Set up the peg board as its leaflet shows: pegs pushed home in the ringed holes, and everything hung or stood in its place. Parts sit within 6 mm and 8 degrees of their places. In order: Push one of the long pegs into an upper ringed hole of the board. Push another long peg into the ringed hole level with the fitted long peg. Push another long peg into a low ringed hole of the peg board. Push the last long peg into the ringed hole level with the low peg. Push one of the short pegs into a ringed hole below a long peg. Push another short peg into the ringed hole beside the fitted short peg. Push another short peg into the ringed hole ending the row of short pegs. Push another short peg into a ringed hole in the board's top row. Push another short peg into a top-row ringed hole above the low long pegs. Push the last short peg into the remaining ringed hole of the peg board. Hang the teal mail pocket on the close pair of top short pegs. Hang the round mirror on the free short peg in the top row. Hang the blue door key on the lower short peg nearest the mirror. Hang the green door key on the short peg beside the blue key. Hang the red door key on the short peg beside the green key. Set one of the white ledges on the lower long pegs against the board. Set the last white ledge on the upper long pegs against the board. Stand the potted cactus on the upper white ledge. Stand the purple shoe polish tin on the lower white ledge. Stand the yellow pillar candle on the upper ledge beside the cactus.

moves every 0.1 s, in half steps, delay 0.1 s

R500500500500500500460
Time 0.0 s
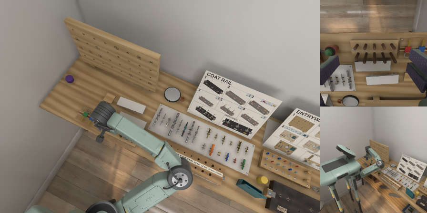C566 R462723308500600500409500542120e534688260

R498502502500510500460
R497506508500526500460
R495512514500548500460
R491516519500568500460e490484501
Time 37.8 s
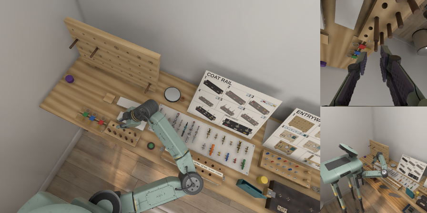C566 R467740324439579500503503400026e551722253

R494520498494516524500
R496514498495512518500
R500506498
hold
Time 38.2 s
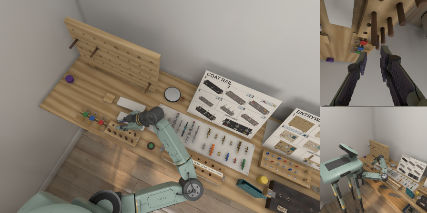C566 R467743324429571504494500400026e553730247

R500500500500500500500
hold
R500504500
R498518500
R498532500
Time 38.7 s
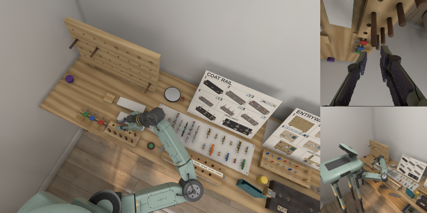C566 R467744324429570504494500400026e553731247

R498548500500502500500
R500554500e497534492
R500550500
R500542500
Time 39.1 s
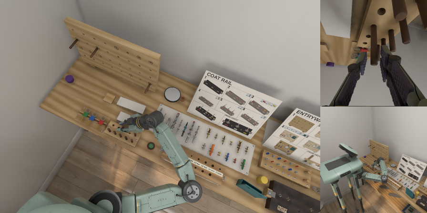C566 R466754324429570505493500400026e553737245

R500524500
hold
hold
R502500500500500498474
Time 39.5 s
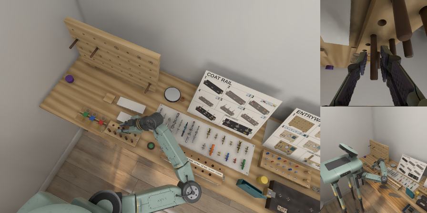C566 R466757324429570505493500400026e553739245

hold
R500500500
hold
hold
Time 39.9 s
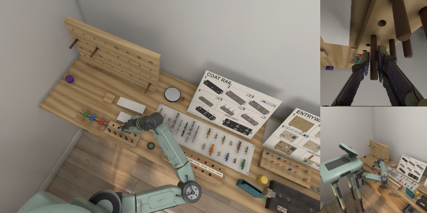C566 R466757324430571505493500400010e553738245

hold
hold
hold
hold
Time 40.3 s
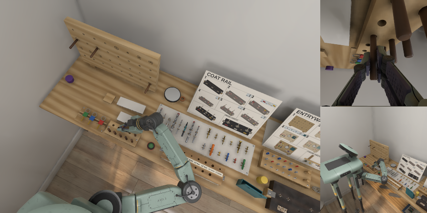C566 R466757324430571505493500400010e553738245

hold
R500480500
R500460502
R499440508504496494500
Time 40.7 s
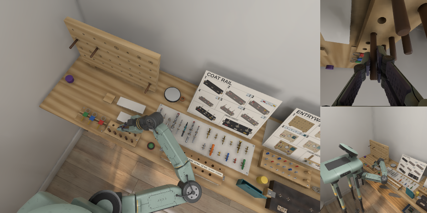C566 R466753324430571505493499400010e553736246

R499434518509492489500
R500448528513486481500
R499472538514482475500
R499490542516482473500
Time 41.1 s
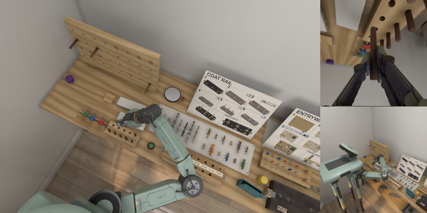C566 R466743329439579505503508400010e551723255

R499498542518482473500e479460550
R499500540518482473500e479466546
R499502540516482473500
R499502542518482473500
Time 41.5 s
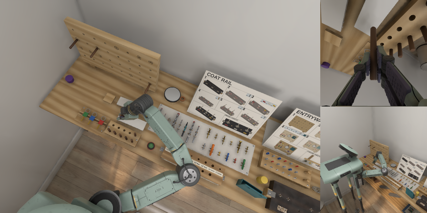C566 R466743338455589508519518403010e546715265

R499502542518482473500
R499502542518482473500
R499500540516482473500
R499500542518482471500
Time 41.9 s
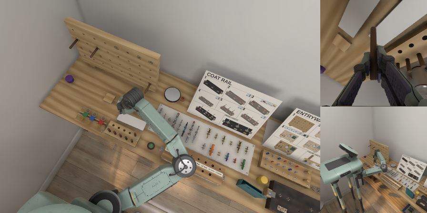C566 R466743347472595514536524410010e541708273

R501500542518484471500
R499500542518482473500
R499500542518482473500
R499500542518482473500
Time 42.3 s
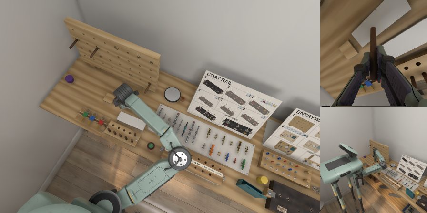C566 R466743356490597524553526419010e535701279

R499500542518482473500
R499500542518480473500
R499500542518482471500
R499500542516482473500
